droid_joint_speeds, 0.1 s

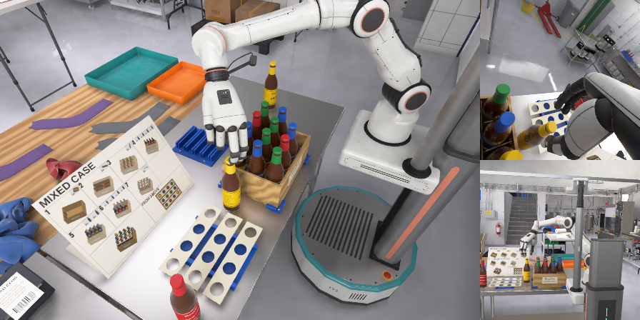R joints -39 35 67 8 100 -134, 458 496 271, 1 4 -100, -71 71 2, 59, tips 21 26 177, 33 107 178, 8 107 178, -14 57 93, -31 55 84. Torso joints 521. Base. Camera 137 1034 859, 34 -61 -71, -88 -48 0

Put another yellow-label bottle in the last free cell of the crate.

[-0.08, 0.23, -0.41, -0.27, 0.22, 0.18, 0.59, -0.001, 0.042, 0.000, 0.001, -0.023, 0.000, 0.000, -0.029, 0.000, 0.000, 0.000, 0.000, 0.000, 0.000, 0.000, 0.000, 0.000, 0.000, 0.00]
